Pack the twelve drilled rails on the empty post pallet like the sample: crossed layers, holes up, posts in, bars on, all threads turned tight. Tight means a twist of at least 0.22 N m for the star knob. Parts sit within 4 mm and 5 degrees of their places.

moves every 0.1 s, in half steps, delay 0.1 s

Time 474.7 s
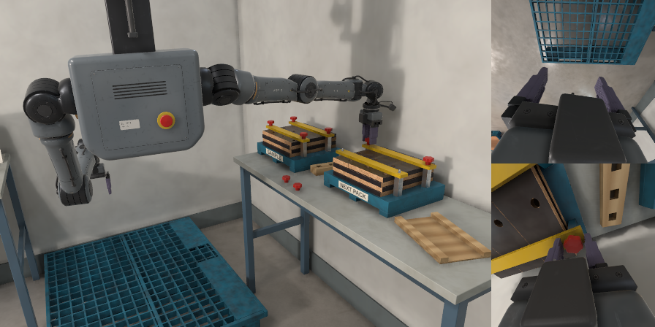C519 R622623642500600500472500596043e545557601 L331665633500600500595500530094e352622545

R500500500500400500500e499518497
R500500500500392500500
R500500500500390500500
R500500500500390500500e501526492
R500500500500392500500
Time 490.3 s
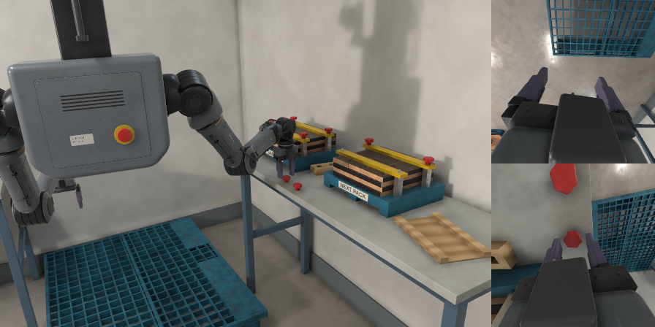C519 R534657637500600500411500455048e488610564 L313665600500600500595500530094e333622513

R500514500
R500508500
R500504500
R500502500
R500500500500500500475
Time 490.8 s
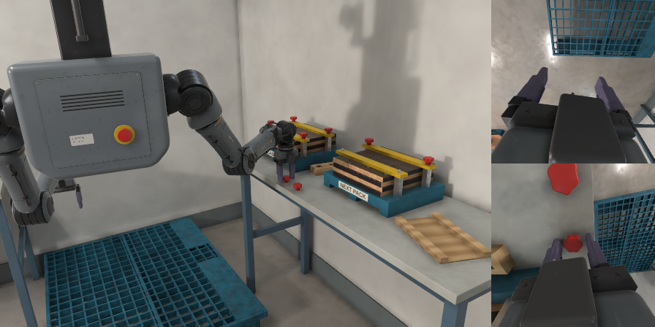C519 R534659637500600500411500455048e487610564 L313665600500600500595500530094e333622513

hold
R500500500
hold
hold
hold
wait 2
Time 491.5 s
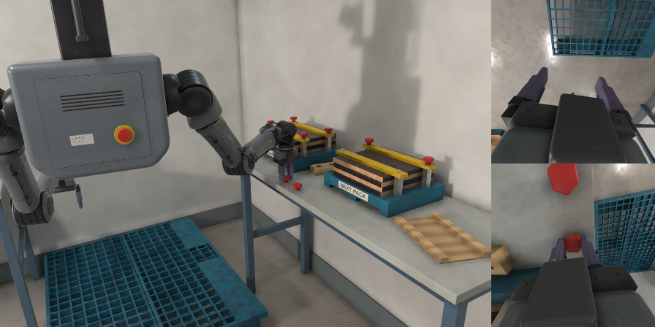C519 R534659637500600500411500455032e487610564 L313665600500600500595500530094e333622513

hold
hold
Re498506493
hold
Re495508490
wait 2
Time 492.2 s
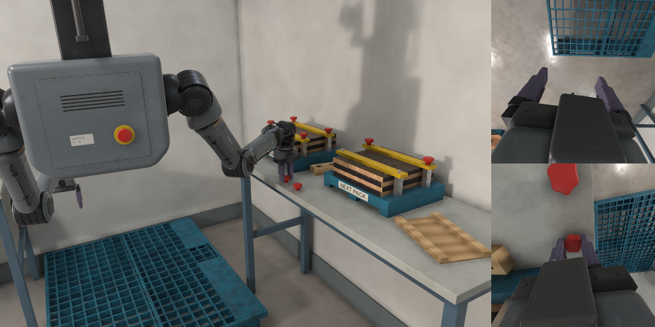C519 R534659637500600500411500455032e486611562 L313665600500600500595500530094e333622513

Re496504494
R500492500
R503482497501500496500
R506468494504500493500
R513452485506498489500
